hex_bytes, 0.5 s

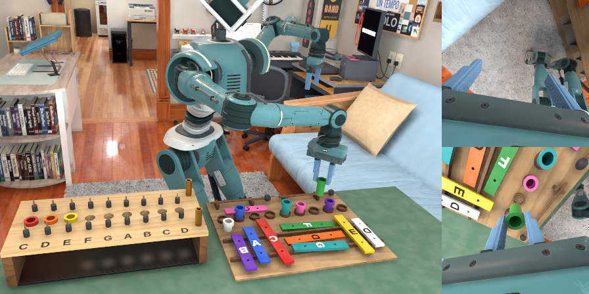R 356 565 1057, 1 100 -1, -83 2 55, 31. L 428 410 1644, 0 100 0, -51 0 -86, 110. Base. Camera 704, 3 41 91, 100 -6 0

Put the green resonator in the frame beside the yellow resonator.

C8DB7D6EB800800800C52800800800800800800000800800800
